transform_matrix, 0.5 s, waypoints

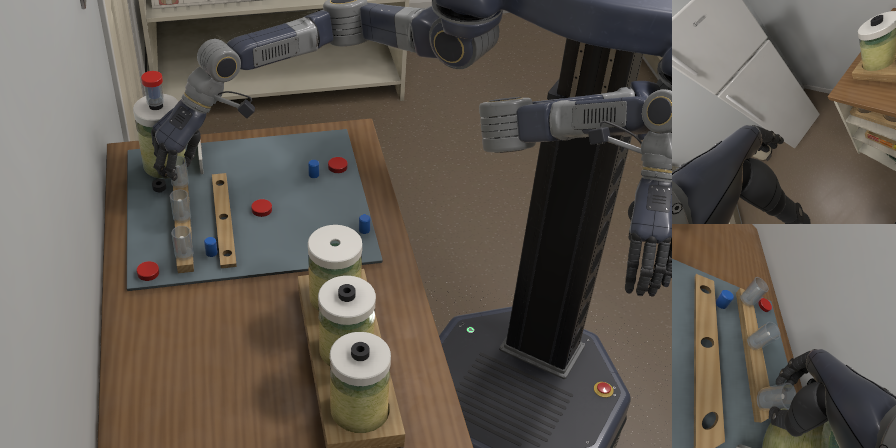R 421 -655 931, -2 -22 -98, 100 -8 0, 29, tips 15 23 125, 24 67 125, 6 67 126, -10 40 66, -22 39 59. L 355 237 1084, 0 0 -100, -94 -34 0, 96, tips 15 12 123, 21 -106 124, 4 -106 125, -13 -107 122, -28 -104 102. Base. Camera 1526 430 2158, -62 -40 -67, -54 84 0
right matrix: 0.079 0.997 -0.017 0.421 0.972 -0.080 -0.219 -0.655 -0.220 0.001 -0.976 0.931; gripper: 0.029; thumb: 0.015 0.023 0.125; index: 0.024 0.067 0.125; middle: 0.006 0.067 0.126; ring: -0.010 0.040 0.066; little: -0.022 0.039 0.059
left matrix: 0.340 -0.941 -0.005 0.355 -0.941 -0.340 0.001 0.237 -0.002 0.004 -1.000 1.084; gripper: 0.096; thumb: 0.015 0.012 0.123; index: 0.021 -0.106 0.124; middle: 0.004 -0.106 0.125; ring: -0.013 -0.107 0.122; little: -0.028 -0.104 0.102
base: 0.000 0.000 0.000

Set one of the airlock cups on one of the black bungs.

right matrix: 0.079 0.997 -0.017 0.424 0.972 -0.081 -0.219 -0.646 -0.220 0.001 -0.976 0.967; gripper: 0.012; thumb: 0.016 0.042 0.120; index: 0.022 0.057 0.123; middle: 0.006 0.059 0.123; ring: -0.010 0.040 0.061; little: -0.020 0.040 0.055
left matrix: 0.340 -0.941 -0.005 0.355 -0.941 -0.340 -0.001 0.237 -0.001 0.005 -1.000 1.084
